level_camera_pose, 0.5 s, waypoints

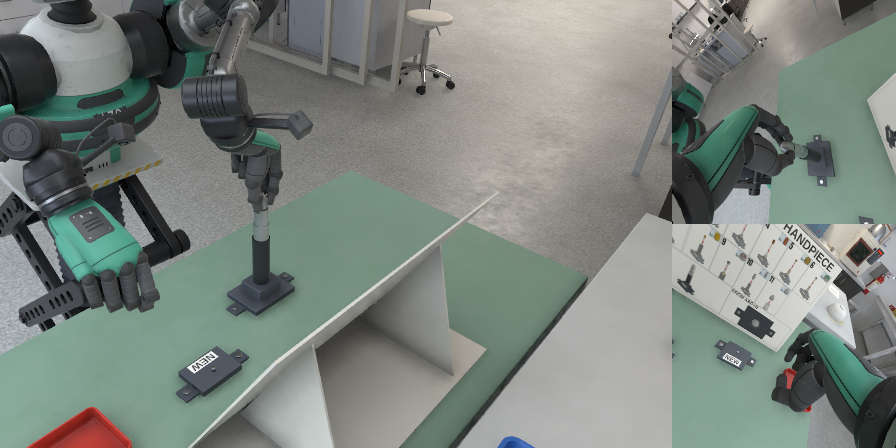R -222 503 567, 6 100 3, 77 -3 -64, 11, tips 17 28 106, 17 66 107, 7 44 74, -10 40 66, -21 40 59. L -82 473 776, 0 100 -2, -28 -2 -96, 13, tips 16 -33 123, 23 -59 125, 6 -61 125, -10 -40 62, -21 -39 56. Base. Camera 656, 3 55 84, 100 -6 0
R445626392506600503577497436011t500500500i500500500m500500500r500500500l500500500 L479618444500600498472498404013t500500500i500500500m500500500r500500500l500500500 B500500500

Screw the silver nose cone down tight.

R444626392506600503577497436011t500500499m500500499l499500500 L479618444499600498402499481000t500489497i499505498m499506498r500499494l500499496
